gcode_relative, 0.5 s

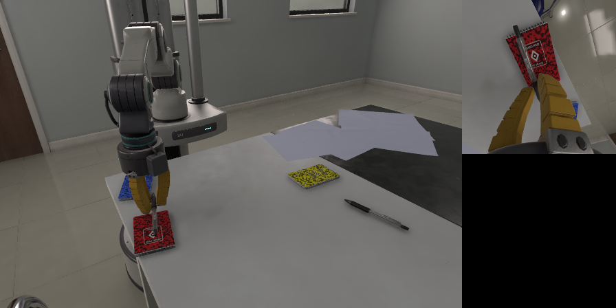R 574 -240 799, -1 1 -100, -28 -96 0, 16. Camera 1113 -353 1173, -77 45 -44, 52 85 -3

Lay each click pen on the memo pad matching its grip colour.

G91 G1 X3.0 Y-10.1 Z-8.3 A0.0 B0.0 C2.1 S11.5
